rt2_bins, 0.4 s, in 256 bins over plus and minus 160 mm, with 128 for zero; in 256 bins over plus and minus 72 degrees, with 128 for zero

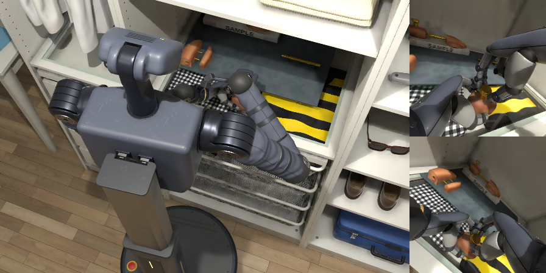R 427 -169 1031, 0 0 -100, 100 4 0, 19, tips 14 30 124, 24 64 125, 6 64 125, -10 40 58, -22 41 52. L 427 -170 979, -9 -83 -56, -99 12 -1, 46, tips 16 -16 124, 24 -77 125, 7 -78 126, -10 -43 56, -22 -42 51. Base. Camera -547 -356 2424, 48 16 -86, 26 -97 -4

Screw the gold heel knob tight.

0 128 129 129 129 127 80 243 127 125 130 128 129 129 128 130 129 128 129 127 128 128 127 128 128 128 128 128 128 172 128 128 128 128 128 128 128 128 128 128 128 128 128 128 128 128 128 128
